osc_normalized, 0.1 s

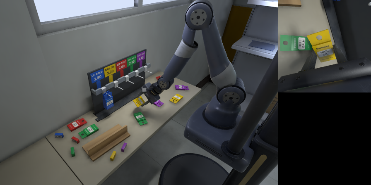R 464 156 97, 58 18 -79, 81 -2 59, 49. Base. Camera -53 747 737, 54 -60 -59, -73 -68 2

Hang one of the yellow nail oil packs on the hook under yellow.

[0.005, 0.042, 0.027, 0.168, -0.045, -0.194, 0.18, 0.000, 0.000, 0.000]
